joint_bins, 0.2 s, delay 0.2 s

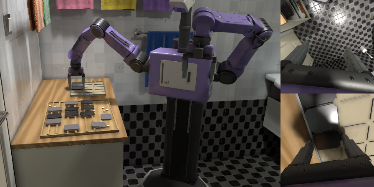R joints 154 40 -92 96 52 -59 -134, 49 -707 30, 0 0 -100, -55 83 0, 79. L joints 152 28 49 84 0 -117 77, 485 172 318, 0 0 -100, 0 100 0, 94. Torso joints 652. Base. Camera 1521 363 597, -87 -36 -33, -39 92 3

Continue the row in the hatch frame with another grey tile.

120 109 141 141 129 127 140 214 128 128 128 128 128 128 128 255 128 128 128 128
